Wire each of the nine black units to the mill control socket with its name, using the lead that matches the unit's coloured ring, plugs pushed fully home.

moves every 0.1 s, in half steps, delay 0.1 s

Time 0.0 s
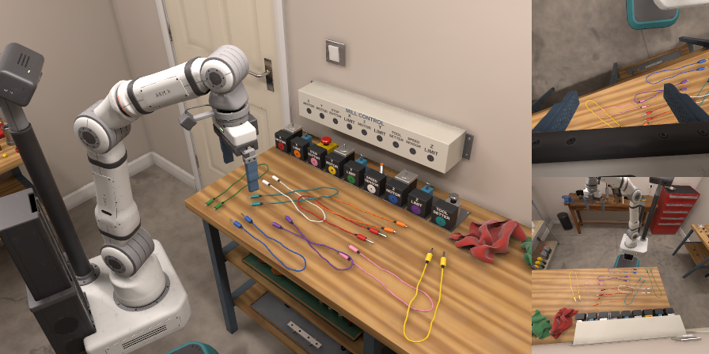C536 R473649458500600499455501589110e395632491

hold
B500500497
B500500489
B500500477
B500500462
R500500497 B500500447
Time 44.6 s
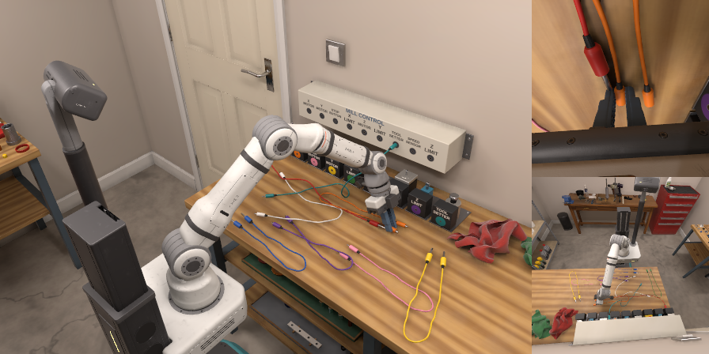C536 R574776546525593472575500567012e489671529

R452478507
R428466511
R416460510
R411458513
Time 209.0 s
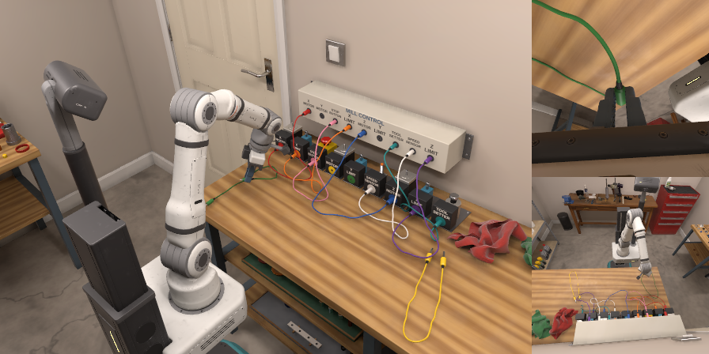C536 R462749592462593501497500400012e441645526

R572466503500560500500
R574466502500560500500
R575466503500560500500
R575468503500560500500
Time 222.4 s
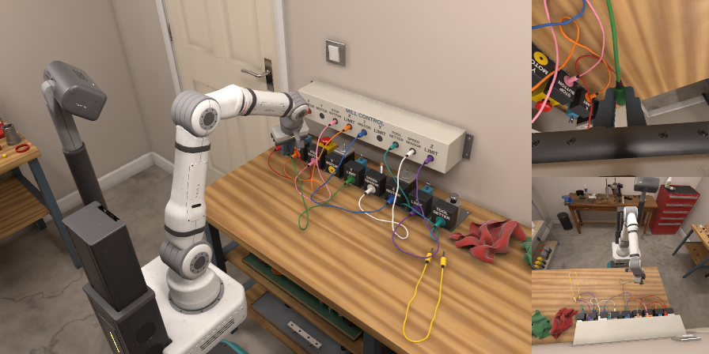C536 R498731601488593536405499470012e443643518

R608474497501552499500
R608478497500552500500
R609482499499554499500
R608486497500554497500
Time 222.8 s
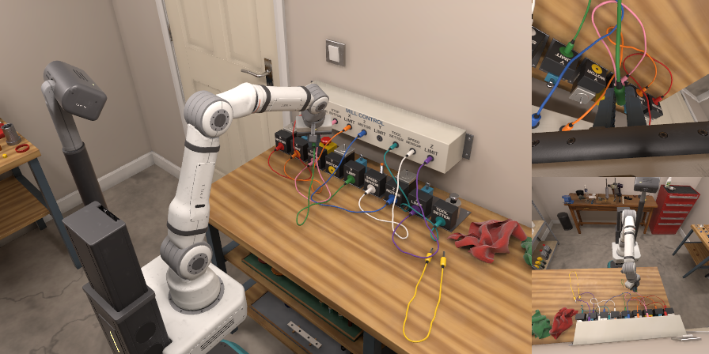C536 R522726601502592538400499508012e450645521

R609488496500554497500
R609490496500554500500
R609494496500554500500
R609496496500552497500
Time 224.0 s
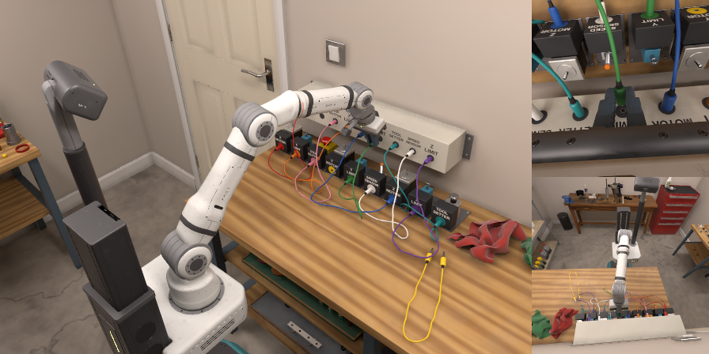C536 R569732603528592527431500572012e476663535

hold
R504498504499500501500
R508496509497500503500
R510498510
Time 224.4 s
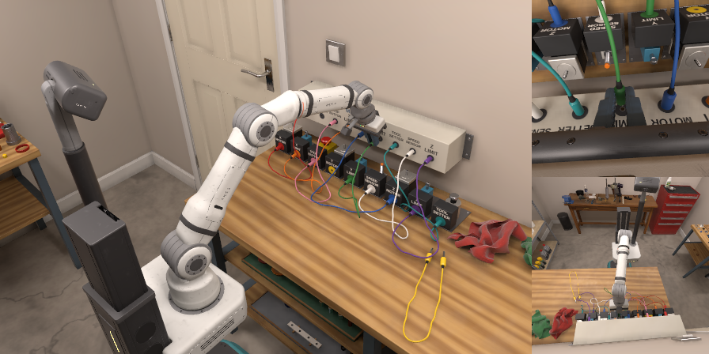C536 R569731604528592527431500572012e476664535

R508500509
R508498509
R508500509
R508500509
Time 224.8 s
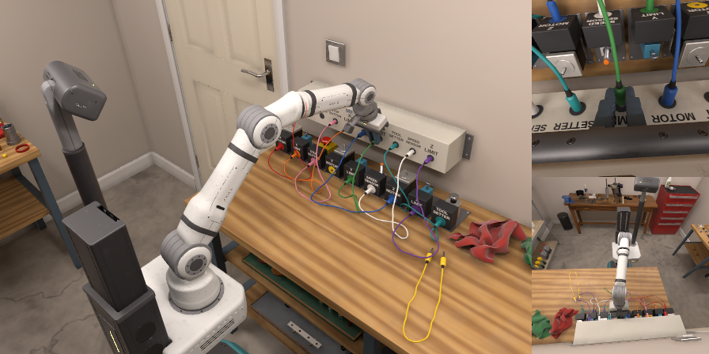C536 R571731606527593526431500572012e479667537

hold
hold
R510502510
R515502513
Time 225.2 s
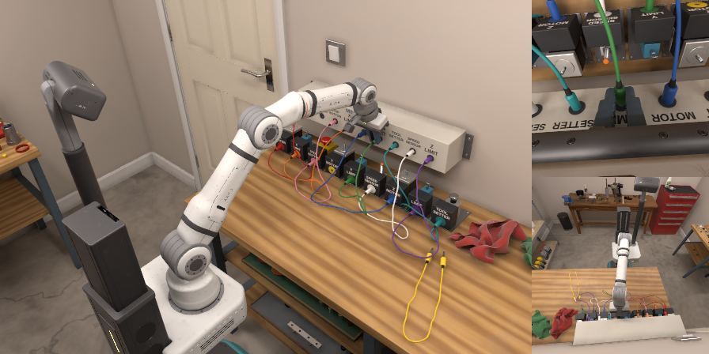C536 R571731606526593525431500572012e480668538

R518502516
R519502518
R515502516
hold
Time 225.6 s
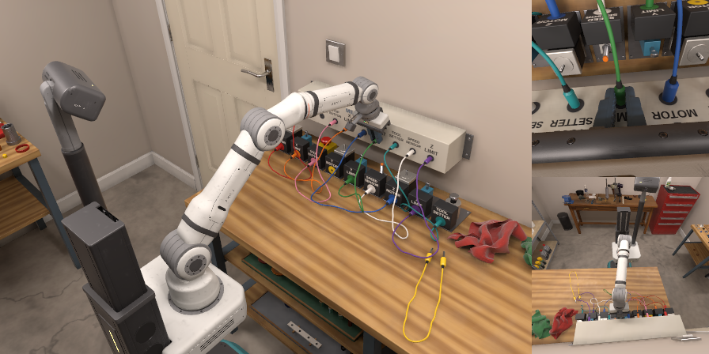C536 R572731607526593525431500572012e481670539

hold
R510502510
R504502504
R500500500
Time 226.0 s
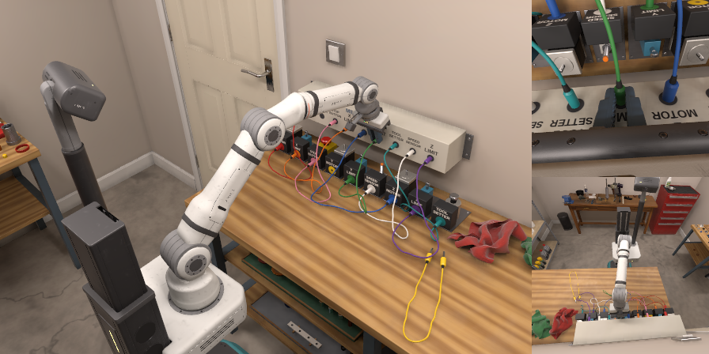C536 R572731607526593525431500572012e481670539

R496500496
hold
hold
R496500496499500501518
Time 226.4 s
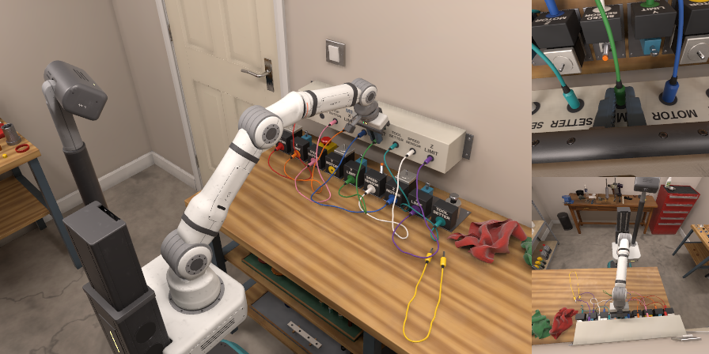C536 R572731607528592526431500572012e480668538

hold
hold
hold
hold
hold
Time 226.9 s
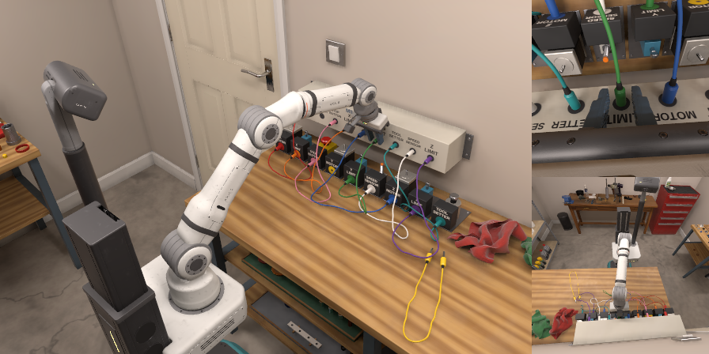C536 R571731606527593526431500572030e479668538

hold
hold
R488480490
R474464475
R455458455
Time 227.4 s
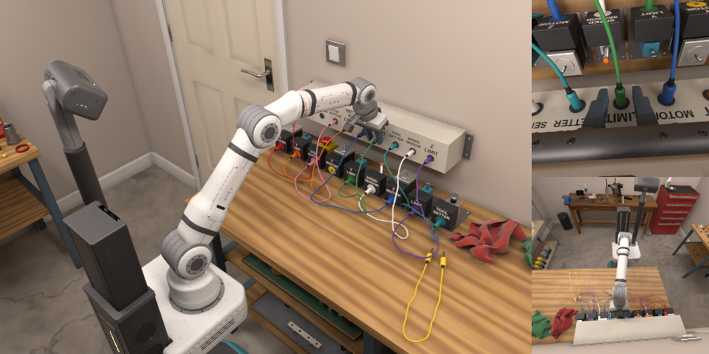C536 R570729605527593526431500572030e478666537

R442466439
R444480421500498500500
R462492407500494500500
R500502401500492500500
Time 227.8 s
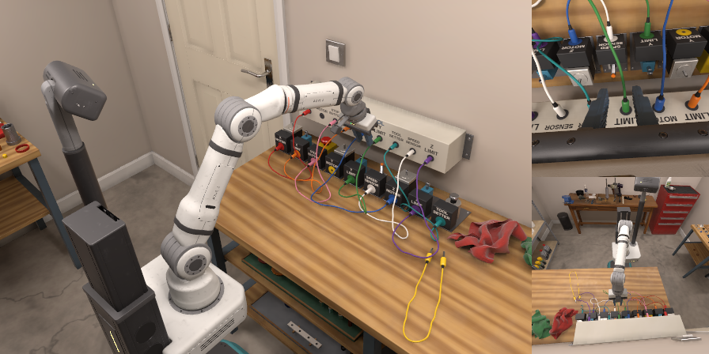C536 R559723591527592526430500572030e467654527

R535504403499490501500
R555504404499488501500
R558504404500486500500
R555504404500488500500
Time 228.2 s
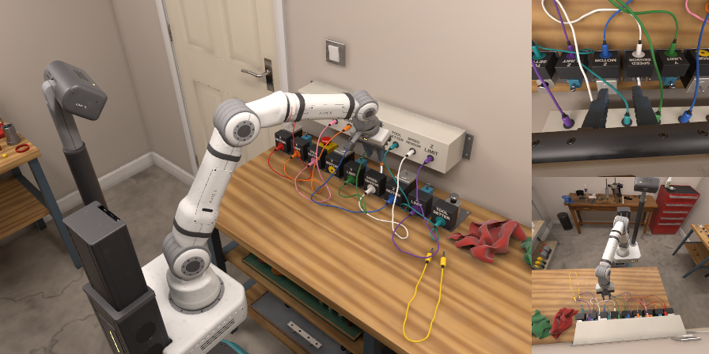C536 R566723570525593528425500566030e466651517

R555504404500488500500
R556506405500488500500
R555508404499488501500
R556508405499488501500
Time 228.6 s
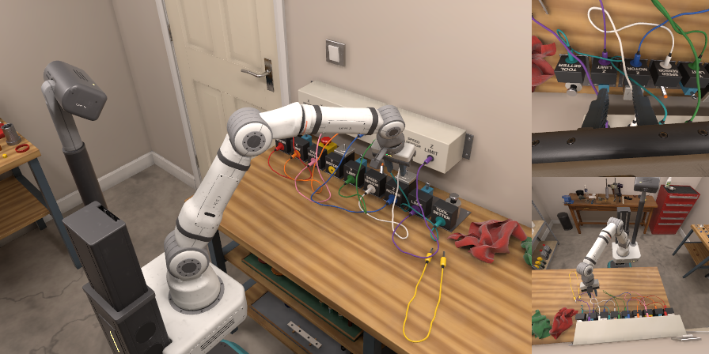C536 R578724549522593531419500558030e474654510

R556510405499488499500
R556512405499488499500
R554514405500488500500
R555520407500488500500
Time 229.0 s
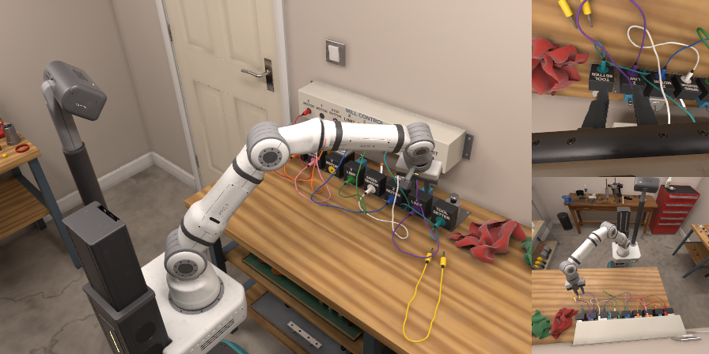C536 R590727528519593532414500550030e485661503

R553526408500488500500
R548548419500490500500
R540572435500492500500
R525594460
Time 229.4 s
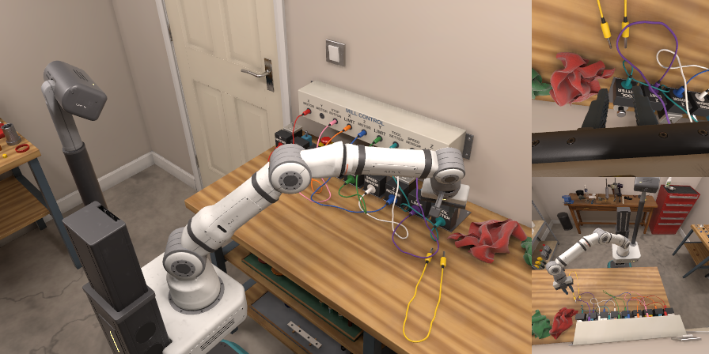C536 R601735510515593534410499543030e497673495

R512604481499498499500
R503604494
R500598497
R500576500
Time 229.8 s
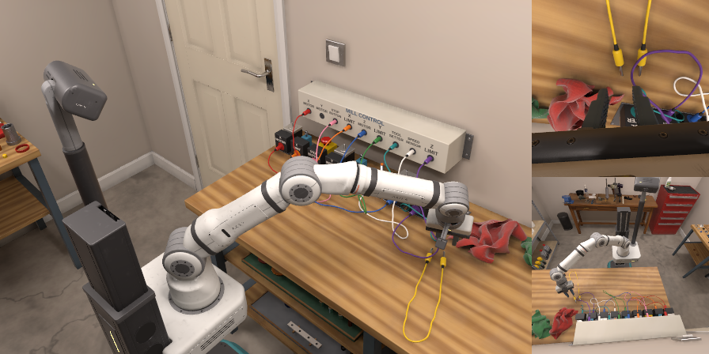C536 R603757506515593533409500541030e503681492

R500552500
R499524501
hold
hold
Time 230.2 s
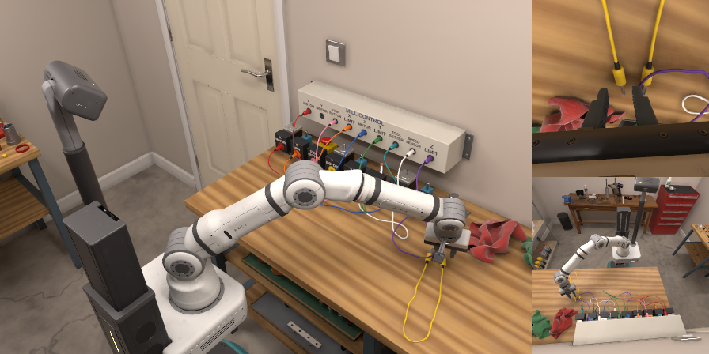C536 R603767506515593533409500541030e505684492

hold
R500512500500492500500
R501526499500486500500
R501536499501486501500
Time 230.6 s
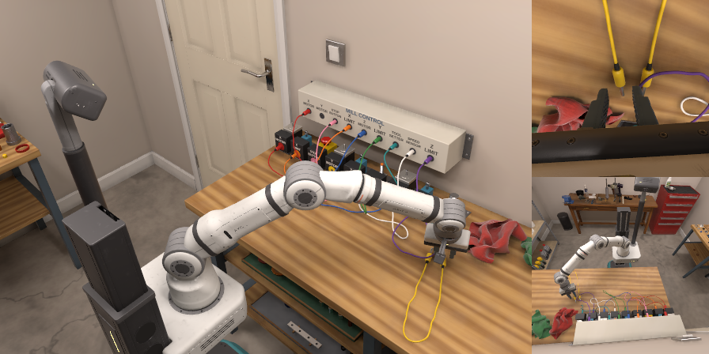C536 R603768506514593534407500538030e506684492

R500534500501490499500
R499530499
R499524499
R500514500
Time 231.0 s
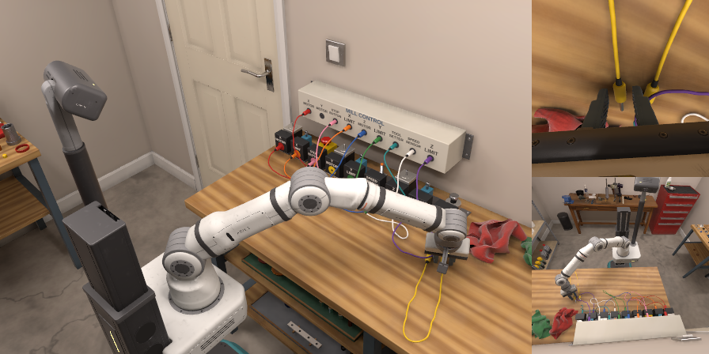C536 R603775506513593535405500533030e508688491

hold
hold
R499500499500500500470
hold
hold
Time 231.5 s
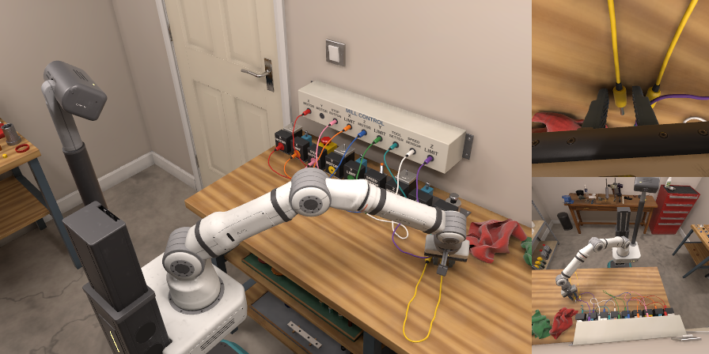C536 R603777506512593535405500533030e509689491

hold
hold
hold
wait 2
R493478490
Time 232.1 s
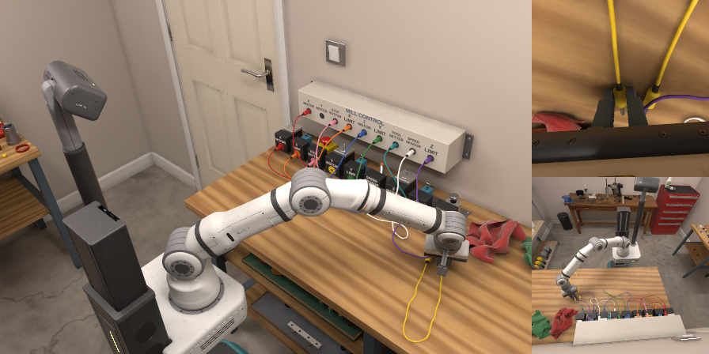C536 R603777506513593535405500533014e508689491

R482454478500502500500
R463432466500504500500
R446424463499506501500
R427428467500508503500
